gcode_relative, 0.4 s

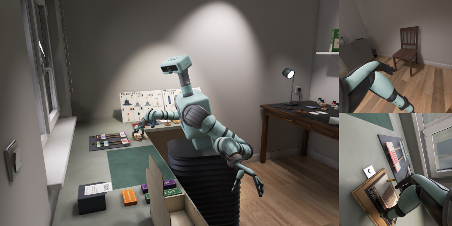R 400 -408 22, 8 -40 -91, 98 20 0, 42, tips 13 2 105, 12 76 105, 5 36 62. L -48 628 116, 23 52 -82, 91 -42 -2, 81, tips 13 10 103, 18 -89 104, 3 -90 105. Base. Camera 316 1463 649, -9 -97 -24, -100 9 -2

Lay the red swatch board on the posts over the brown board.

T1 G91 G1 X14.3 Y17.0 Z34.6 A0.5 B0.1 C0.0 S33.4
T1 M100 (thumb) 0.1 5.0 0.0
T1 M100 (index) 0.0 -6.1 0.0
